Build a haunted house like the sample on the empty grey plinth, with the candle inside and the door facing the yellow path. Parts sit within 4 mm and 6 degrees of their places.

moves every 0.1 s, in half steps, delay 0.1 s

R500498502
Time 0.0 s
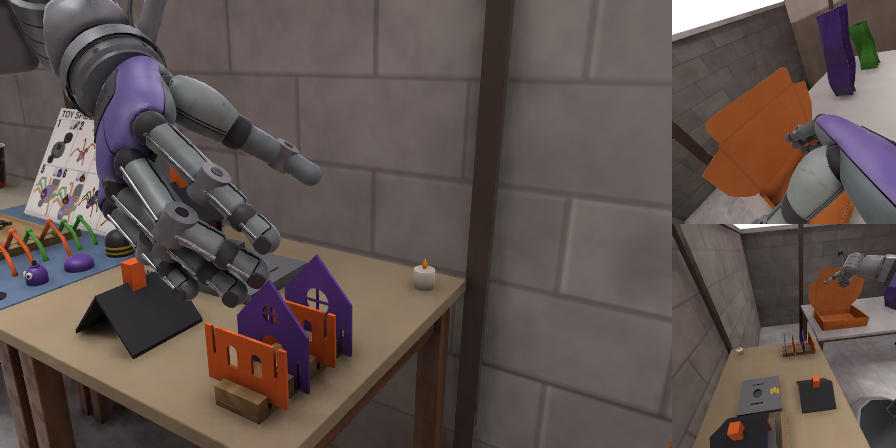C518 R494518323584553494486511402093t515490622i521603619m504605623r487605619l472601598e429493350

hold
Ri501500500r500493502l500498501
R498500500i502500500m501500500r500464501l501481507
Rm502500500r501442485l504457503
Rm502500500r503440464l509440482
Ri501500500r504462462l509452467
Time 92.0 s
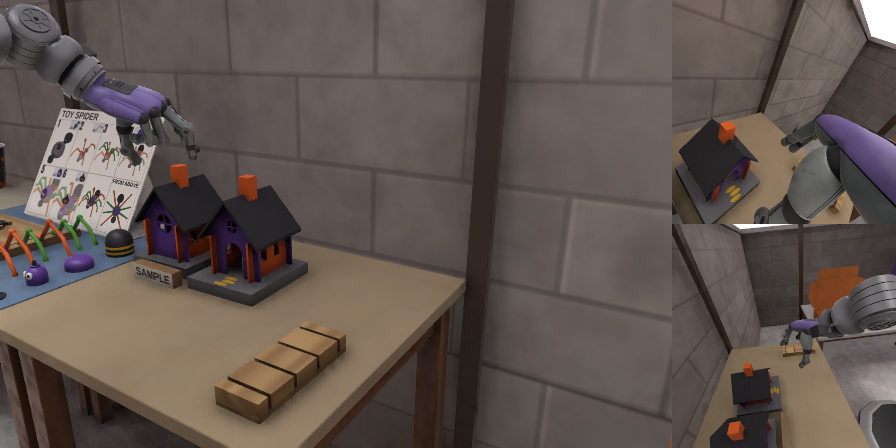C518 R434535454518594528598485487079t515500622i524594622m507595623r492531578l482532571e383494419

done
